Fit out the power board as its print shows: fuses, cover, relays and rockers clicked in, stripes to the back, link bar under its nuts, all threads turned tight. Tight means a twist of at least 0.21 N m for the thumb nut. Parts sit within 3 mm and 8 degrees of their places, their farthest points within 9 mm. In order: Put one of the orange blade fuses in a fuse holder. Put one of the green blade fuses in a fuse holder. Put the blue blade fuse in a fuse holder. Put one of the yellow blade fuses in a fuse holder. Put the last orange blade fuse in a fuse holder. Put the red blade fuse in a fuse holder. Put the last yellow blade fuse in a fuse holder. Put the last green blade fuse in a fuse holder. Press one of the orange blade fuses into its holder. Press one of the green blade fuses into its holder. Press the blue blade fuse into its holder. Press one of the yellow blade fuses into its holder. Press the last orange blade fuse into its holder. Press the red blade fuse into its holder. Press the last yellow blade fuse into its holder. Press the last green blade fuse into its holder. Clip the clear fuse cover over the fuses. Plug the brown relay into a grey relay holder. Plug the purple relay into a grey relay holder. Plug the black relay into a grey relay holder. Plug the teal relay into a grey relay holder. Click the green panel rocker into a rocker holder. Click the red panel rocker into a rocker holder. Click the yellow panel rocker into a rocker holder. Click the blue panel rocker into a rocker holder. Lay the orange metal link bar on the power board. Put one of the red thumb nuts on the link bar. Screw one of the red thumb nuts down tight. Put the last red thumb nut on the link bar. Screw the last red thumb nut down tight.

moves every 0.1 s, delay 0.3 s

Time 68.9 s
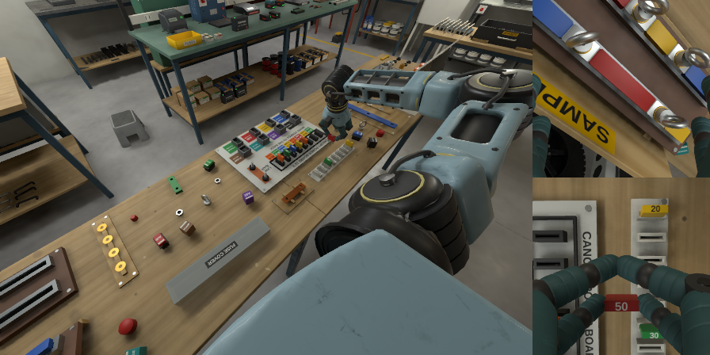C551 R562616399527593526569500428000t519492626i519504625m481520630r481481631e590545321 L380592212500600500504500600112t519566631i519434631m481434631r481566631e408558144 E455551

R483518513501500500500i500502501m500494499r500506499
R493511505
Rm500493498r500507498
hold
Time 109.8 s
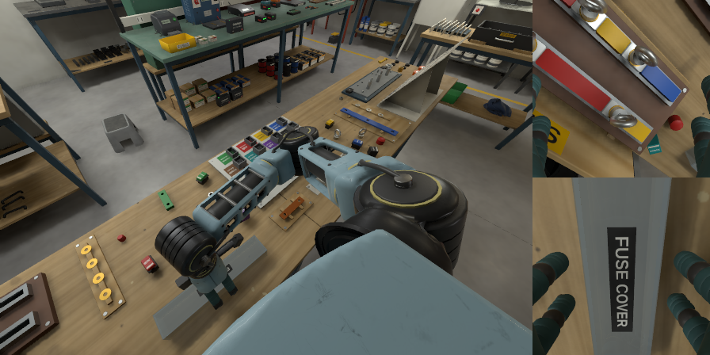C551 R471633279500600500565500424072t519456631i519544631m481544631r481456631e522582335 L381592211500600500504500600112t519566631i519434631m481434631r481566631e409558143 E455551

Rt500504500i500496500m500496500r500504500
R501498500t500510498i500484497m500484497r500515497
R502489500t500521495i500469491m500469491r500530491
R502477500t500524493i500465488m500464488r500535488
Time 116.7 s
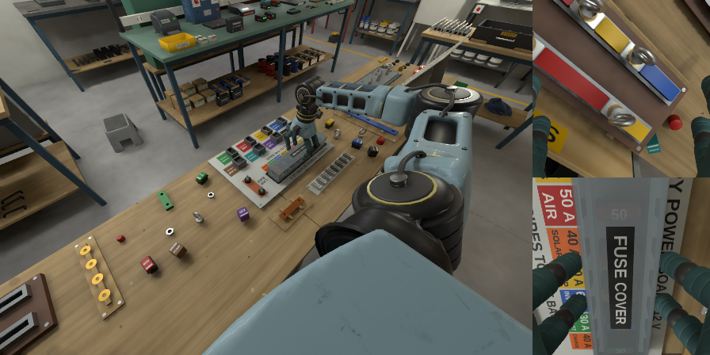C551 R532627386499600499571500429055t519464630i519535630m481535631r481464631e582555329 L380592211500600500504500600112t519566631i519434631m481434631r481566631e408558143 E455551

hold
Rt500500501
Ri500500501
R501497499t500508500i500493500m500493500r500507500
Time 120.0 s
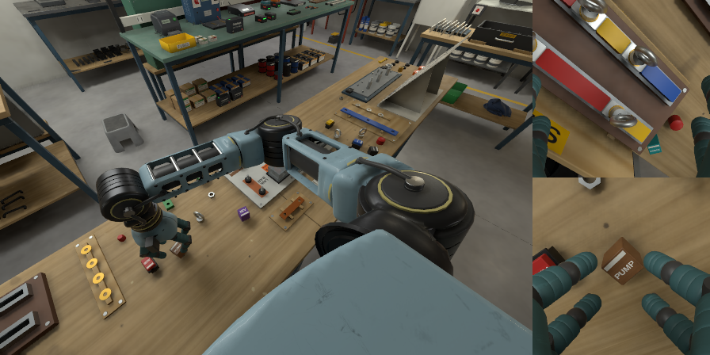C551 R443626297501600500596499529033t519475631i519524631m481524631r481476631e510573334 L381592211500600500504500600112t519566631i519434631m481434631r481566631e409558143 E455551

hold
hold
R502500501
R502500502
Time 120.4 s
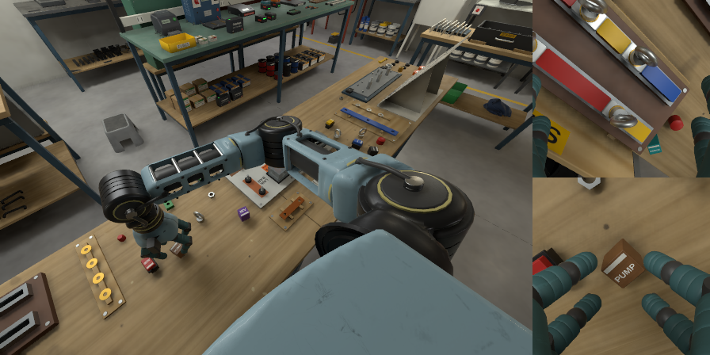C551 R443626297500600500596500528033t519475631i519524631m481524631r481476631e510573334 L381592211500600500504500600112t519566631i519434631m481434631r481566631e409558143 E455551

hold
hold
hold
R502505500t500505500i500495500m500496500r500504500
R502510500
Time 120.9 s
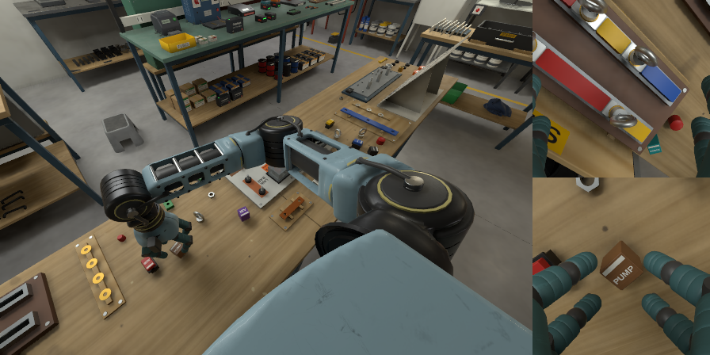C551 R443627297500600500596500528033t519475631i519524631m481524631r481476631e510573334 L381592211500600500504500600112t519566631i519434631m481434631r481566631e409558143 E455551

R501514500t500505500i500495500m500496500r500504500
R501513500t500505500i500495500m500496500r500504500
R501509500t500505500i500495500m500496500r500504500
Rt500505500i500495500m500496500r500504500
Rt500505500i500495500m500496500r500504500
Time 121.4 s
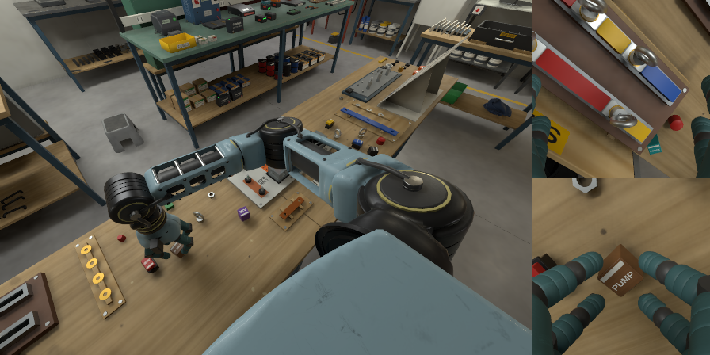C551 R443630297500600500596500528022t519481631i519519631m481521631r481480631e511575333 L381592211500600500504500600112t519566631i519434631m481434631r481566631e409558143 E455551

Rt500505500i500495500m500496500r500504500
Rt500505500i500495500m500496500r500504500
Rt500503500m500496500r500504500
R502497500m500496500r500504500
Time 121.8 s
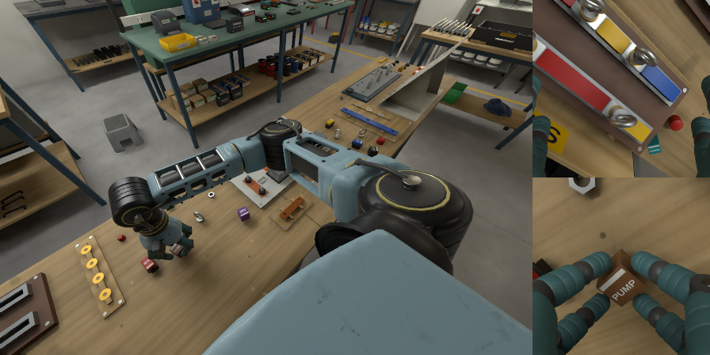C551 R443632297500600500596500528010t519487631i519514631m481516631r481484631e511575333 L381592211500600500504500600112t519566631i519434631m481434631r481566631e409558143 E455551

R502492500m500499500r500501500
R501476500t500513494i500481490m500483492r500517492
R501461501501501500500t500522487i500468479m500469481r500531481
R504452506500507500500
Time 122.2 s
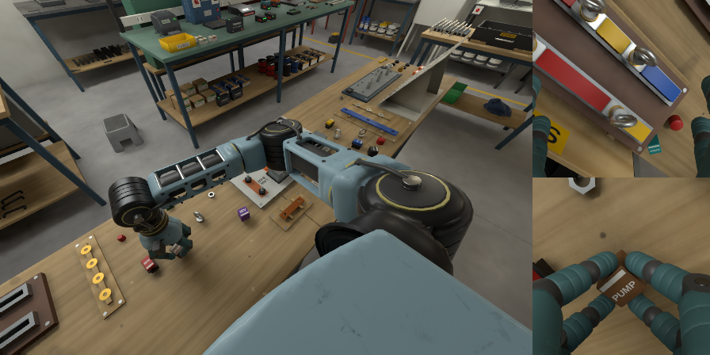C551 R443631297500600500596500528005t519490631i519511632m481513631r481488631e511575334 L381592211500600500504500600112t519566631i519434631m481434631r481566631e409558143 E455551

R508454513500516500500t500516492i500475485m500476486r500524486
R513468526500531500500t499514493i500477486m500478487r500522487
R517483537500545500500t499513493i500477487m500479488r500522488
R520494546500556500500t499513493i500478487r500521488
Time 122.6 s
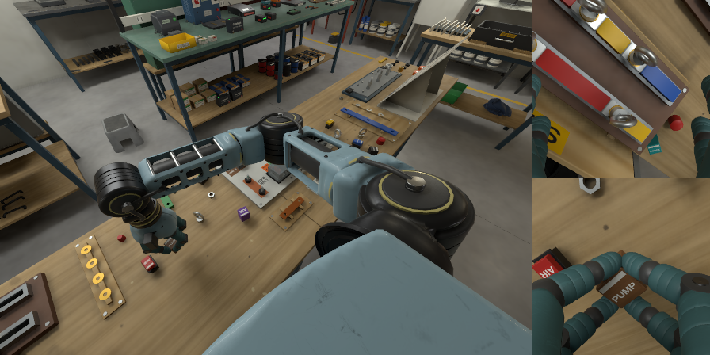C551 R443620298500600500597500526000t519494629i519507630m481509630r481491630e510571335 L381592211500600500504500600112t519566631i519434631m481434631r481566631e409558143 E455551

R522498550500561500500t499513494i500479488m500480489r500520489
R523500552500563499500
R524500552500564499500t499512494
R524500552500564500500
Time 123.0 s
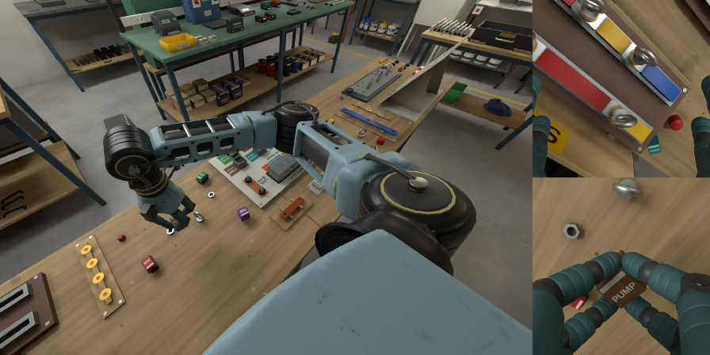C551 R448612310499600500597501477000t519493630i519507630m481510630r481490630e519568339 L381592211500600500504500600112t519566631i519434631m481434631r481566631e409558143 E455551

R524500552500564500500i500480489m500482490r500519490
R523499552500564500500
R523499552500564500500t499512494i500481490
R523500552501564499500
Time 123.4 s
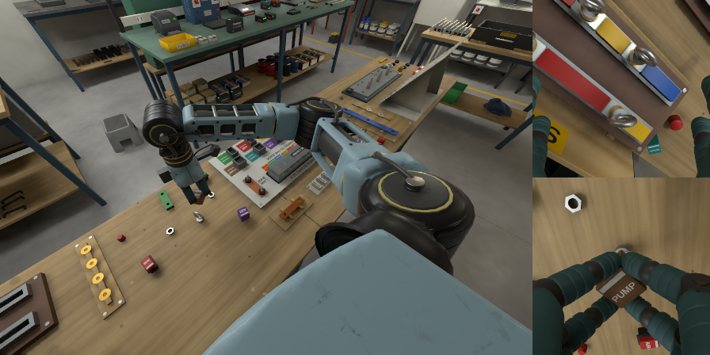C551 R457612331500600500543500410000t519493630i519507630m481510630r481490630e534568342 L381592211500600500504500600112t519566631i519434631m481434631r481566631e409558143 E455551

R523500552501564499500
R523500552500564500500
R523499551500564500500
R523499550500562500500
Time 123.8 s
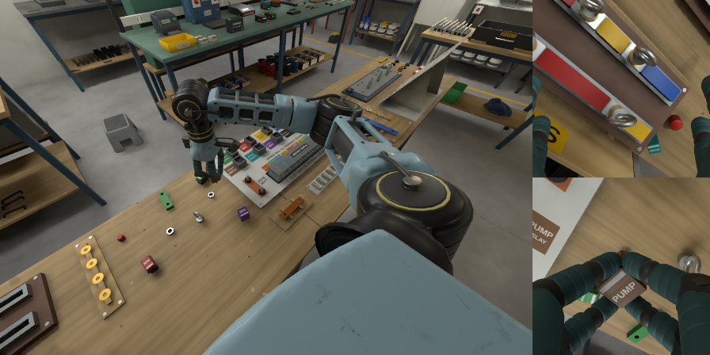C551 R464612347500600499475499403000t519493630i519508630m481510630r481490630e540567343 L381592211500600500504500600112t519566631i519434631m481434631r481566631e409558143 E455551

R522501547501559500500
R518510538501548500500
R513519528501536500500
R508524516501521500500
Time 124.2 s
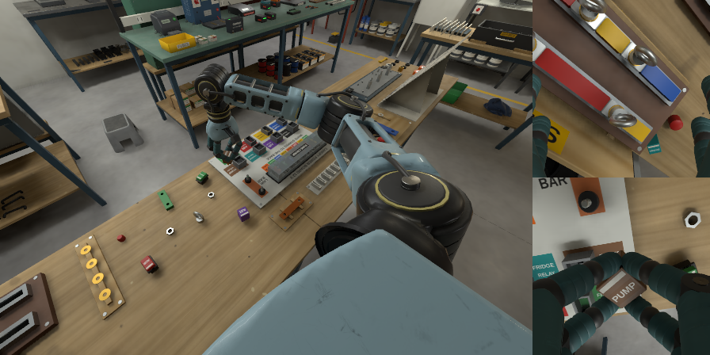C551 R472612366500600499413499450000t519493630i519508630m481510630r481490630e544567342 L381592211500600500504500600112t519566631i519434631m481434631r481566631e409558143 E455551

R504523507
R501515501
hold
R500501499500500500500
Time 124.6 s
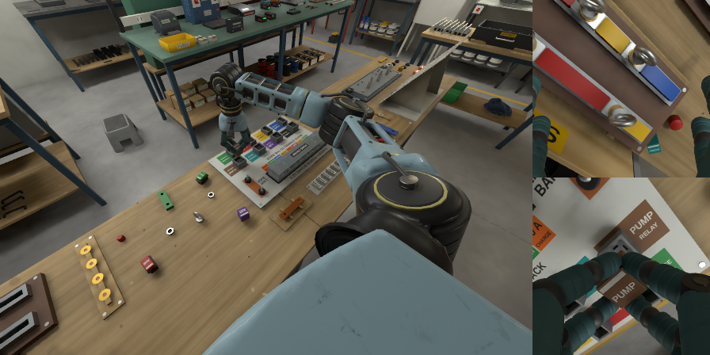C551 R477617378500600499400500498000t519493630i519508630m481510630r481490630e545568342 L381592211500600500504500600112t519566631i519434631m481434631r481566631e408558143 E455551

R501500499
hold
hold
hold
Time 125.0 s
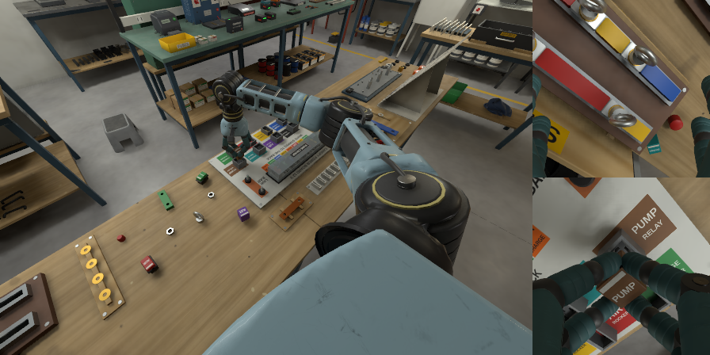C551 R477621378500600500400500500000t519493630i519508630m481510630r481490630e545569342 L381592211500600500504500600112t519566631i519434631m481434631r481566631e409558143 E455551

R501499498
R500499498
hold
Rt499511495
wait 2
R501501499
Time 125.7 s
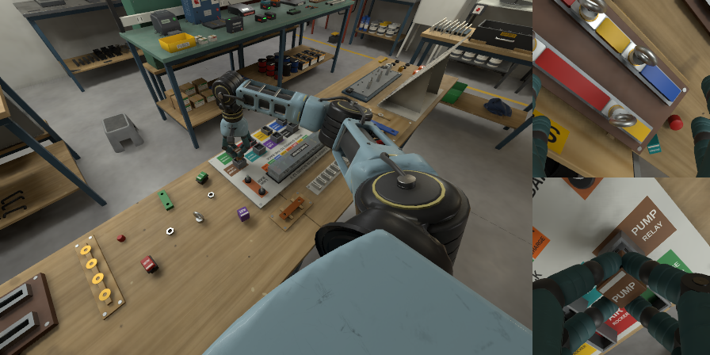C551 R477621378500600500400500500000t519493630i519508630m481510630r481490630e545569342 L381592211500600500504500600112t519566631i519434631m481434631r481566631e409558143 E455551

R501503499501499501500
R501508499
R502512499
R501516499i501482491m501482491r501518491
R501517499
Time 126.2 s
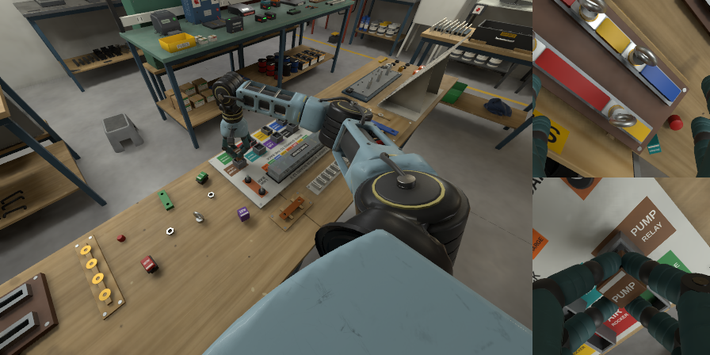C551 R477622378499600500400499500000t519493630i519508630m481510630r481490630e545570342 L381592211500600500504500600112t519566631i519434631m481434631r481566631e409558143 E455551

R501518499
R501518499t499510495
R501519499
R502520500t500512494i500481489
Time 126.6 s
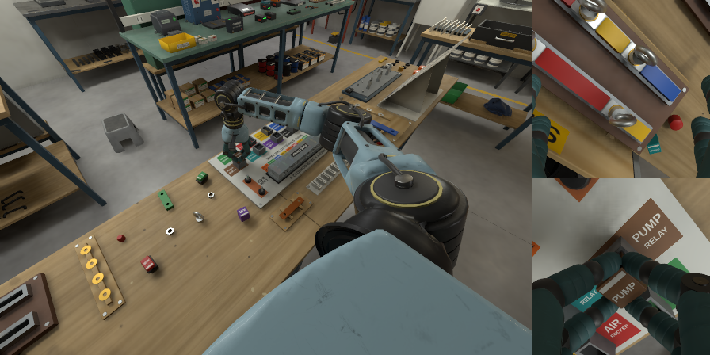C551 R477627378499600501400499500000t519493630i519508630m481510630r481490630e545571341 L381592211500600500504500600112t519566631i519434631m481434631r481566631e408558143 E455551

Rt500514493i500478487m500480489r500520489
Rt500515492i500476486m500477487r500523487
R501509499499500499500t499517491i500473483m500474485r500526485
R501502499t499519489i500471480m500472482r500529482
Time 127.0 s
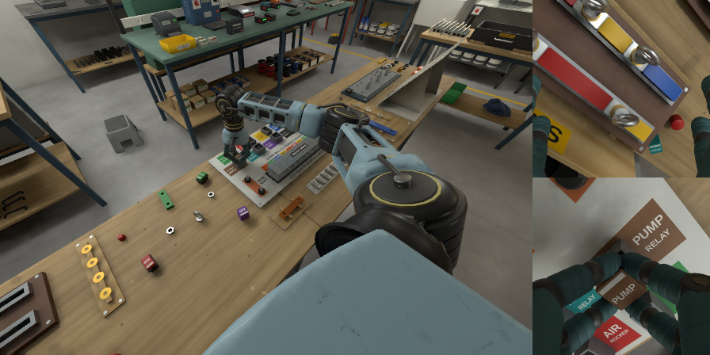C551 R476630379499600502400499500000t519493629i519507629m481509629r481491629e544573342 L380592212500600500504500600112t519566631i519434631m481434631r481566631e408558145 E455551

R501501499t499520489i500469479m500471481r500530481
R501500499
hold
hold
Rt499519489i500470480m500472482r500529482
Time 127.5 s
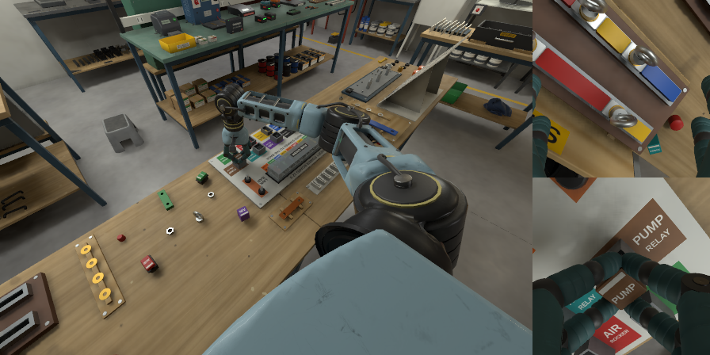C551 R477629378499600501400499500000t519494629i519507629m481509629r481491629e545572341 L380592211500600500504500600112t519566631i519434631m481434631r481566631e408558143 E455551

hold
Rt499518489i500471481m500473483r500528483
R501500499t499514492i500477486m500479488r500522488
R501499499t500505498i500492497m500492497r500508497
R501497499t500499500i500501500m500501500r500499500
R501490499t500497500i500503500m500503500r500497500
R501481499t500496500i500504500m500504500r500496500
R501467499t499484501i500515500m500514501r500486501
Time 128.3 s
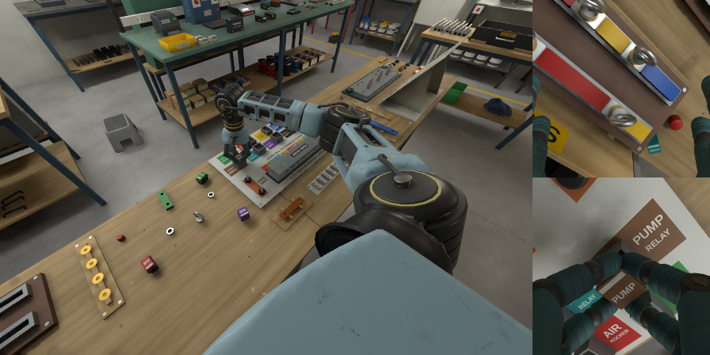C551 R477629378499600501400499500000t520492630i519508630m481510629r481489630e545572341 L381592211500600500504500600112t519566631i519434631m481434631r481566631e408558143 E455551

R501461499t499484501i500516500m500514501r500486501
R500468499t499489501i500511501m500509501r500491501
R500481500
hold
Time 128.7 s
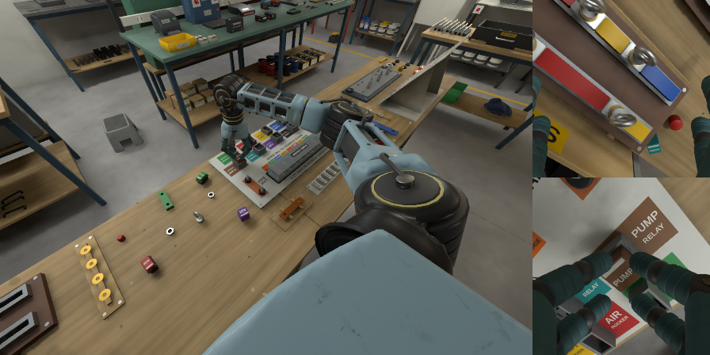C551 R477620378499600501400499499025t519479631i519520631m481521630r481478631e545569342 L381592211500600500504500600112t519566631i519434631m481434631r481566631e409558143 E455551

hold
hold
hold
B500496500
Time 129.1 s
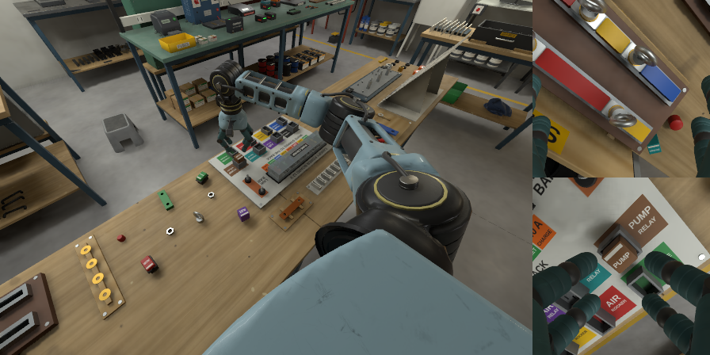C551 R477615378499600501400499500033t518475631i519525631m481525631r481475631e545568342 L381592211500600500504500600112t519566631i519434631m481434631r481566631e409558143 E455551

B500483500
B499468501
B499459501
R507502504 B499458501
B500467500
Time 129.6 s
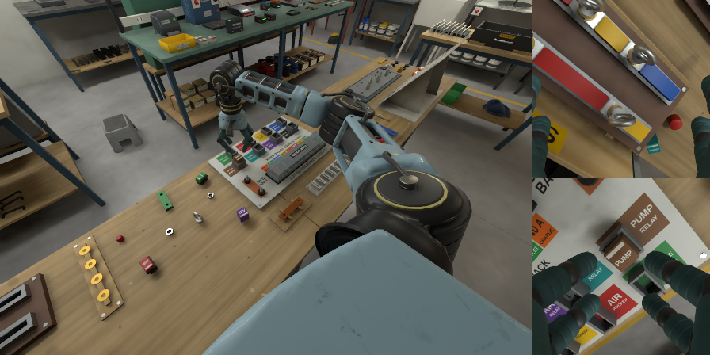C551 R477614378500600501400500500033t518475631i519525631m481525631r481475631e547568344 L381593212501600500504500600112t519566631i519434631m481434631r481566631e410558145 E455551

B500483500
hold
hold
hold
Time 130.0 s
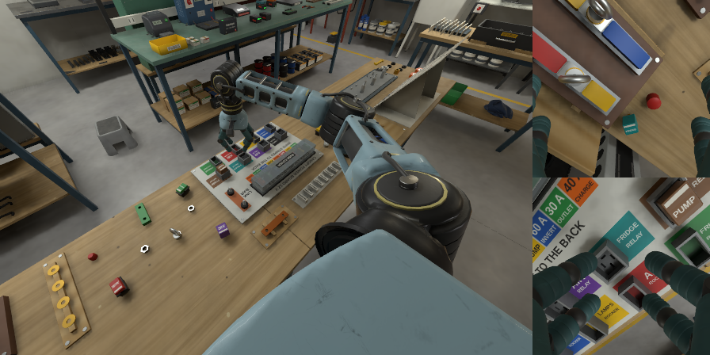C552 R476616377499600500400499500033t518475631i519525631m481525631r481475631e543567340 L380591211499600499504501600112t519566631i519434631m481434631r481566631e406558141 E455551

hold
hold
hold
hold
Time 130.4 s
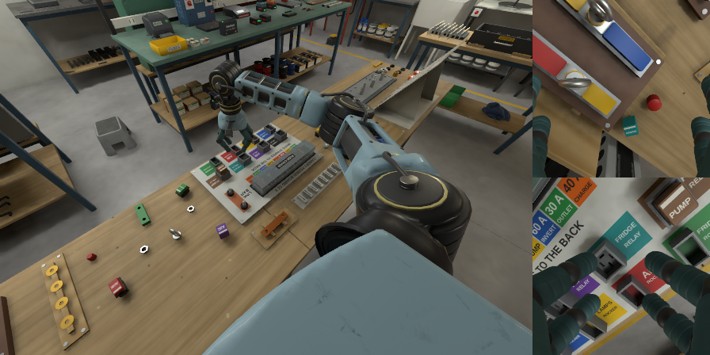C551 R477614378500600501400500499033t518475631i519525631m481525631r481475631e546568344 L381593211501600500504500600112t519566631i519434631m481434631r481566631e410558144 E455551

hold
hold
hold
hold
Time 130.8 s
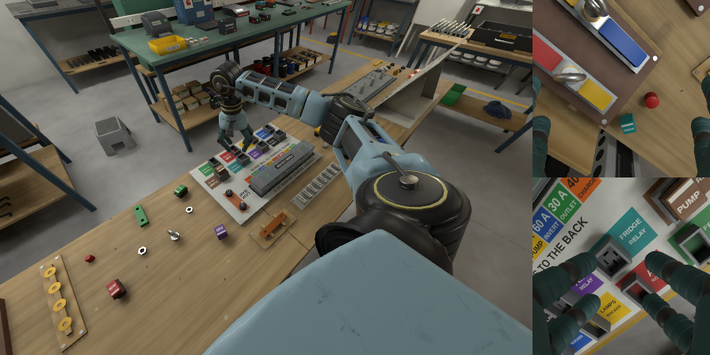C551 R477615378499600501400499500033t518475631i519525631m481525631r481475631e545568342 L381592211500600500504500600112t519566631i519434631m481434631r481566631e408558143 E455551

R501500492500496500500
R499500481500490500500
R497501461500479500500
R496501444500469500500
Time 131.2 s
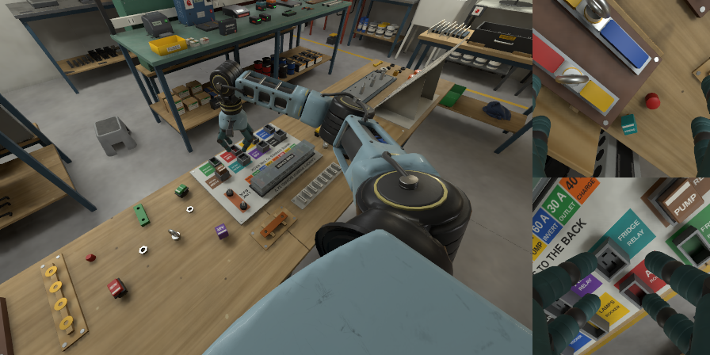C551 R477615378499600501400499500033t518475631i519525631m481525631r481475631e545568342 L381592211500600500504500600112t519566631i519434631m481434631r481566631e409558143 E455551

R494502430499461500500
R494502421499457499500
R493503417499454499500
R493503416499454499500
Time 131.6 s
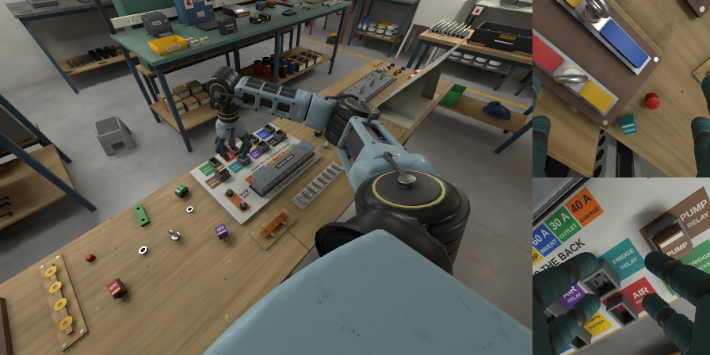C551 R475615363499600501404500472033t518475631i519525631m481525631r481475631e550569341 L381592211500600500504500600112t519566631i519434631m481434631r481566631e409558143 E455551

R493503418498454500500
R493504422498456500500
R495511434498463499500
R496519450499472499500
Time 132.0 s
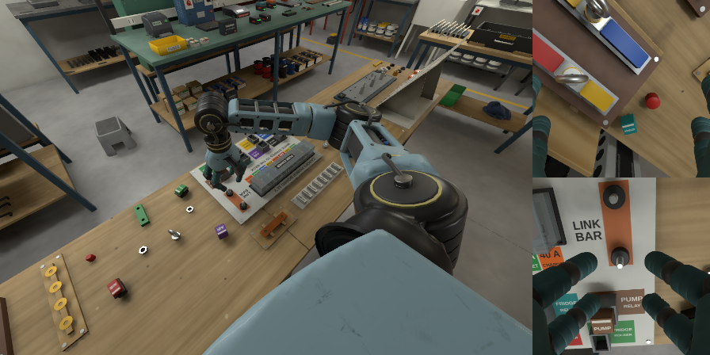C551 R472617334500600501433501425033t518475631i519525631m481525631r481475631e547571341 L381592211500600500504500600112t519566631i519434631m481434631r481566631e408558143 E455551

R498524470499483500500
R500524485
R502517495
hold
